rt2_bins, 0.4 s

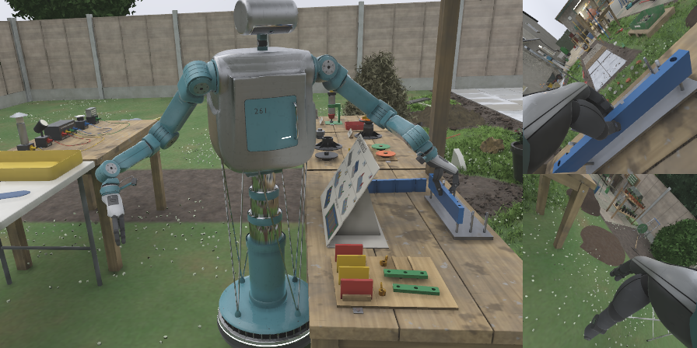R 146 -572 8, 0 0 -100, 100 0 0, 96, tips 15 -12 123, 21 106 124, 4 106 125. L 446 516 90, -1 3 -100, -42 -91 -2, 9, tips 16 -36 124, 21 -60 125, 5 -61 125. Base. Camera 1553 -512 655, -90 29 -32, 32 95 -4

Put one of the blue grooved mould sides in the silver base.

0 128 128 128 128 128 128 0 128 128 128 128 128 128 128 128 128 128 128 100 128 128 128 255 128 129 129 128 128 128 128 128 128 128 128 128
